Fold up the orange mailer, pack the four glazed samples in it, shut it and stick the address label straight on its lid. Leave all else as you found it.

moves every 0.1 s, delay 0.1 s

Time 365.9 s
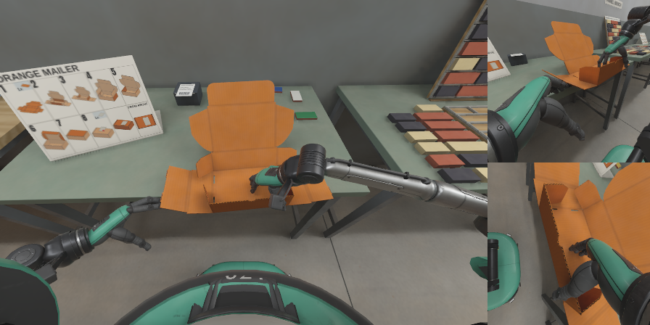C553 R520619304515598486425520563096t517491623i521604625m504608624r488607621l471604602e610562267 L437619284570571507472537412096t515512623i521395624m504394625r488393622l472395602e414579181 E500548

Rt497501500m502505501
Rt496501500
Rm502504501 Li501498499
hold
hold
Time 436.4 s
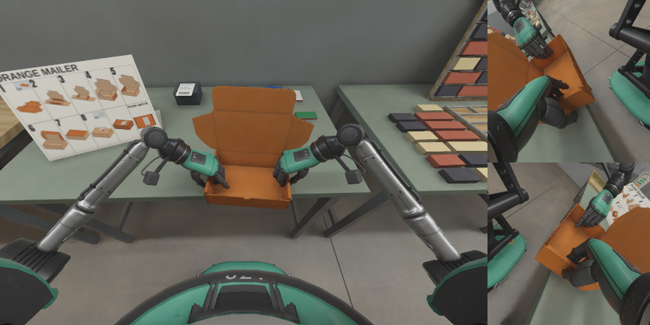C553 R534613314496600500400496501004t516537624i522556625m505556625r488555622l473554609e599588247 L474616314502600499400502502041t515474625i521398625m504439626r488436622l472438610e402587253 E500548

Lt500495500l500499499
Rt500517494l500498499 Lt500496500
Lt500496500
Lt500496500
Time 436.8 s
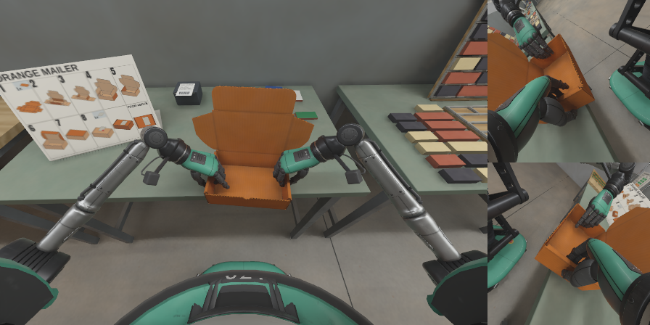C553 R535613314497600500400497501004t516537624i522556625m505556625r488555622l473554609e599588247 L474616314502600499400502502036t515469625i521398625m504438625r488436622l472437609e402587253 E500548

Lt500496500
Lt500496500
Lt500496500
Lt500496500
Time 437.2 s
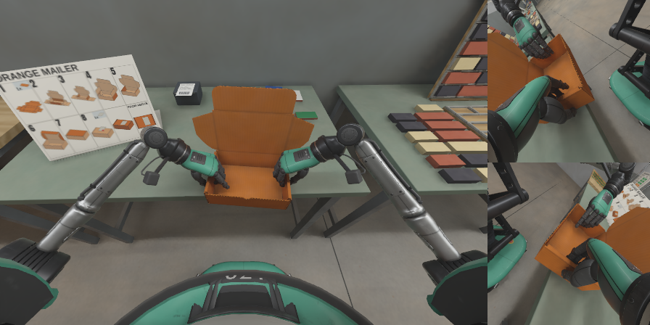C553 R535613314497600499400497501005t516536624i521556625m505556625r488555622l473553609e599588247 L474616314502600499400502502032t515464625i521398625m504438625r488436622l472437609e402587253 E500548

Lt499496500m500500501
Lt500499499r500497500l500497500
Lt500494497i500502500m500502499r500486500l500483500
R499499500 L499499500t501486494i500506502m500504498
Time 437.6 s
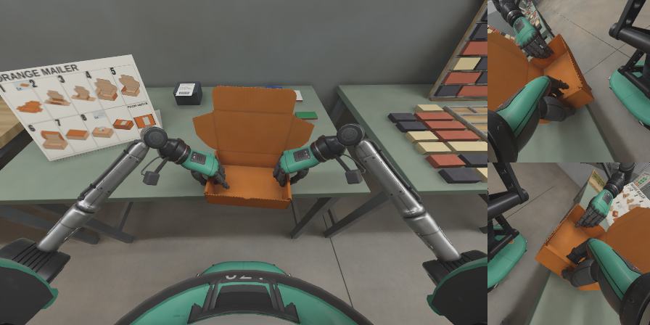C553 R535613314497600499400497501005t516536624i521556625m505556625r488554621l473553609e599588248 L474616314501600499400502502029t515461625i521398625m504437626r488435622l472436609e402587253 E500548

R496498501 L497498501t502481492i500509502m500505497
R493497502 L495498502t502484494m500506498
R491498503r500497499l502499500 L493498502r500501500l500501500
R490499503500499500500 L492499502t502487495
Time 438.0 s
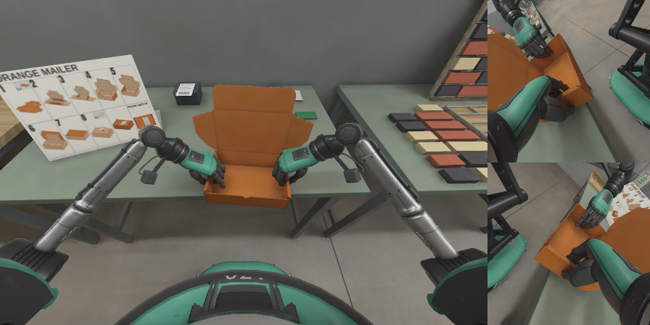C553 R533613314497600499400497502005t516536624i521555625m505555625r488554621l473553609e598588249 L472616315501600499400501502020t515457623i521407628m504436625r488422622l472420609e401586253 E500548

R490499503 L492499502500499500500m500508497
R490499503 L492499503
R490499504 L492499503r500499500
R489499504t500518493r501497499l499500500 L491500503
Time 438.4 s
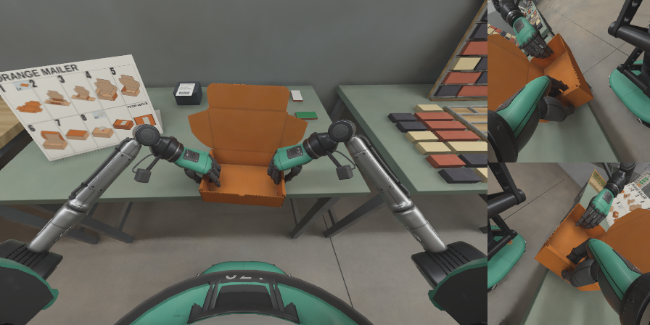C553 R530613316497600499400497501005t516536624i521555625m505555624r487554621l474553609e596589251 L468615316501600499400501501020t515457623i521408628m504436626r488423622l472421609e400585252 E500548

R487500505501499501500 L489500504500499500500
R480500508 L481499506
R468499512500499500500 L469499510500498500500t501488495r500501500
R458499515500498500500m500497498l501499499 L460500513500498500500
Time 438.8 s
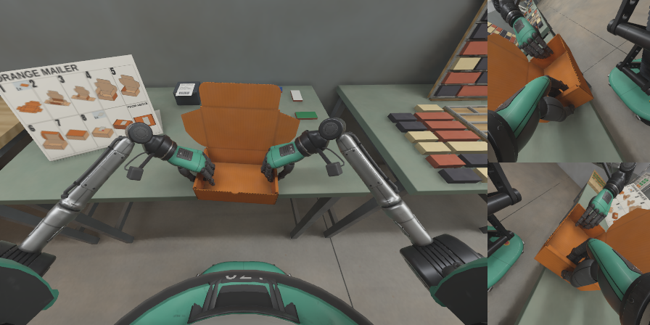C553 R524613318497600500400497500005t516536624i521555625m505555624r488554622l473553609e592590255 L463615318501600499400501500020t515457623i521408628m504436625r488423622l472421609e398584251 E500548

R455499517 L457500514500498500500
R455499517501498501500 L457499514500498500500r500499500
R456498517501498501500 L458499513500497500500
R456498517501498500500m500497499r500497498l500501500 L458499513
